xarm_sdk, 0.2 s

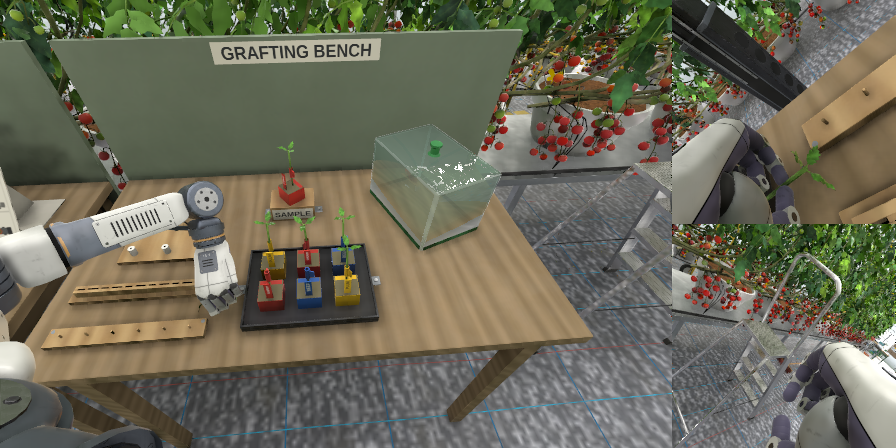R 548 -376 287, 35 -19 -92, 81 -43 40, 5, tips 17 32 106, 18 62 108, 7 43 74, -10 40 66, -22 39 60. L 383 363 27, 6 -10 -99, 89 46 0, 0, tips 18 -37 106, 19 -53 108, 7 -43 69, -10 -41 61, -21 -40 55. Base. Head 19 45. Camera 127 26 610, 67 23 -71, 32 -95 0
right.set_servo_cartesian([548.4, -375.8, 287.0, 156.4, 0.1, 61.9])
right.set_gripper_position(49)
right.move_thumb(17.5, 32.2, 106.1)
right.move_index(17.8, 62.2, 107.6)
right.move_middle(6.5, 43.2, 73.7)
right.move_ring(-10.1, 39.9, 65.8)
right.move_little(-21.5, 38.9, 59.6)
left.set_servo_cartesian([383.3, 362.8, 26.6, 179.8, 6.6, 117.4])
left.set_gripper_position(0)
left.move_thumb(17.5, -37.0, 106.1)
left.move_index(19.0, -53.0, 107.7)
left.move_middle(6.8, -43.4, 68.5)
left.move_ring(-9.9, -41.3, 60.8)
left.move_little(-21.4, -40.3, 55.2)
base.move(0.0, 0.0, 0.0)
head.move(18.7, 44.9)

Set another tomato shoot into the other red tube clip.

right.set_servo_cartesian([548.7, -375.6, 287.1, 156.4, 0.1, 61.9])
right.set_gripper_position(51)
right.move_thumb(17.5, 32.3, 106.1)
right.move_index(18.5, 62.4, 107.6)
right.move_middle(6.5, 43.3, 74.0)
right.move_ring(-10.1, 39.8, 65.8)
right.move_little(-21.5, 39.1, 59.2)
left.set_servo_cartesian([383.5, 362.8, 29.4, 179.8, 6.6, 117.4])
left.move_thumb(17.6, -38.6, 105.3)
left.move_index(19.1, -51.8, 106.8)
left.move_middle(6.7, -43.4, 68.4)
left.move_ring(-10.0, -41.2, 61.2)
left.move_little(-20.7, -39.5, 55.8)
